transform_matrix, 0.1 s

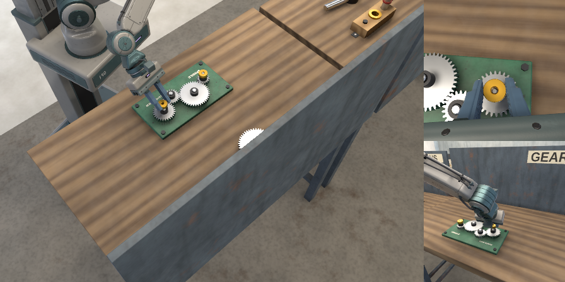R 471 -103 79, 60 -5 -80, -10 -99 -2, 29. Camera 1015 -685 1132, -27 44 -85, 85 53 0
matrix: 0.796 -0.101 0.597 0.471 -0.090 -0.995 -0.048 -0.103 0.599 -0.016 -0.801 0.079; gripper: 0.029

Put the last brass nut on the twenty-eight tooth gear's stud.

matrix: 0.796 -0.102 0.597 0.471 -0.091 -0.995 -0.048 -0.103 0.599 -0.016 -0.801 0.072; gripper: 0.019
